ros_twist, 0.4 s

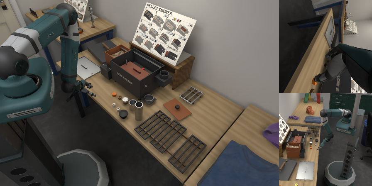R 311 274 821, 64 0 -77, -3 100 -2, 52, tips 15 1 124, 15 92 125, 6 43 74. Base. Camera 306 -643 1658, 24 67 -70, 94 -34 1

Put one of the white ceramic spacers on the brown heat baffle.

twist: {linear: {x: 0.000, y: -0.001, z: -0.058}, angular: {x: 0.00, y: 0.00, z: 0.00}}
gripper: {position: 0.052}
thumb: {thumb_x: 0.000, thumb_y: 0.000, thumb_z: 0.000}
index: {index_x: 0.000, index_y: 0.000, index_z: 0.000}
middle: {middle_x: 0.000, middle_y: 0.000, middle_z: 0.000}
cmd_vel: {linear: {x: 0.000, y: 0.000}, angular: {z: 0.000}}
